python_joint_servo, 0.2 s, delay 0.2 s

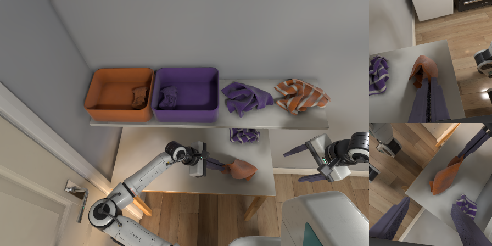R joints 146 41 -120 117 -48 62 -60, 389 -86 1089, 15 34 -93, 83 47 31, 83. L joints 87 67 -92 111 -63 56 -58, 440 157 926, 8 -65 -76, -99 -1 -10, 3. Torso joints 328. Base. Camera 61 202 1923, 51 11 -86, 6 -99 -8
right.servo_j([2.550, 0.712, -2.101, 2.036, -0.836, 1.077, -1.047])
right.gripper.move(0.083)
left.servo_j([1.522, 1.167, -1.610, 1.935, -1.102, 0.971, -1.008])
left.gripper.move(0.003)
torso.move(0.328)
base.move(0.000, 0.000, 0.000)

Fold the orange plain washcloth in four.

right.servo_j([2.491, 0.775, -2.190, 2.152, -0.919, 0.827, -0.831])
right.gripper.move(0.080)
left.servo_j([1.696, 1.204, -1.632, 2.025, -1.209, 1.097, -0.864])
left.gripper.move(0.005)
